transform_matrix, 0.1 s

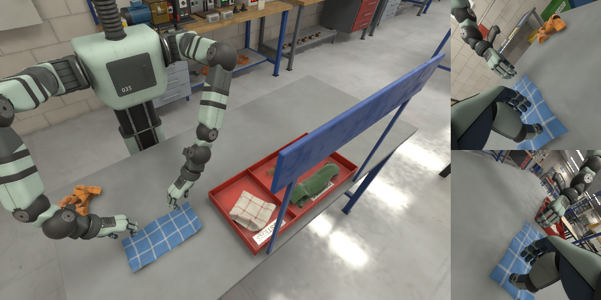R 475 -249 71, 0 -1 -100, 10 100 -1, 34, tips 13 16 104, 18 63 105, 3 63 105, -10 63 102. L 471 -47 73, 0 0 -100, -11 99 0, 34, tips 12 -16 105, 18 -63 105, 4 -63 105, -11 -63 102. Base. Camera 922 -155 770, -58 39 -72, 57 82 -1
right matrix: -0.995 0.096 -0.004 0.475 0.096 0.995 -0.013 -0.249 0.002 -0.013 -1.000 0.071; gripper: 0.034; thumb: 0.013 0.016 0.104; index: 0.018 0.063 0.105; middle: 0.003 0.063 0.105; ring: -0.010 0.063 0.102
left matrix: -0.994 -0.112 -0.003 0.471 -0.112 0.994 -0.003 -0.047 0.003 -0.003 -1.000 0.073; gripper: 0.034; thumb: 0.012 -0.016 0.105; index: 0.018 -0.063 0.105; middle: 0.004 -0.063 0.105; ring: -0.011 -0.063 0.102
base: 0.000 0.000 0.000

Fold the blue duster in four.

right matrix: -0.999 0.046 -0.004 0.472 0.046 0.999 -0.011 -0.249 0.004 -0.011 -1.000 0.071; thumb: 0.013 0.015 0.105; index: 0.018 0.063 0.106
left matrix: -0.997 -0.073 -0.007 0.467 -0.073 0.997 -0.006 -0.046 0.008 -0.006 -1.000 0.072; thumb: 0.012 -0.015 0.105; middle: 0.003 -0.063 0.105; ring: -0.010 -0.063 0.102
